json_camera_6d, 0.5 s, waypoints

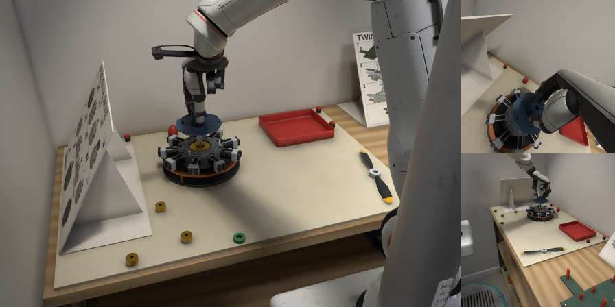R -83 -104 1060, 1 84 53, -23 -52 82, 29, tips 21 39 176, 33 89 178, 9 90 177, -14 61 80, -31 60 72. Base. Camera 628, -2 -86 -52
{"arm": {"position": [-0.083, -0.104, 1.060], "rotation": [-0.974, 0.129, -0.186, -0.226, -0.519, 0.824], "gripper": 0.029, "thumb": [0.021, 0.039, 0.176], "index": [0.033, 0.089, 0.178], "middle": [0.009, 0.090, 0.177], "ring": [-0.014, 0.061, 0.080], "little": [-0.031, 0.060, 0.072]}, "base": [0.000, 0.000, 0.000]}

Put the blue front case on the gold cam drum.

{"arm": {"position": [-0.083, -0.089, 1.069], "rotation": [-0.974, 0.130, -0.186, -0.226, -0.519, 0.824], "gripper": 0.014, "thumb": [0.025, 0.063, 0.169], "index": [0.031, 0.076, 0.174], "middle": [0.009, 0.080, 0.173], "ring": [-0.015, 0.061, 0.079], "little": [-0.031, 0.060, 0.072]}, "base": [0.000, 0.000, 0.000]}
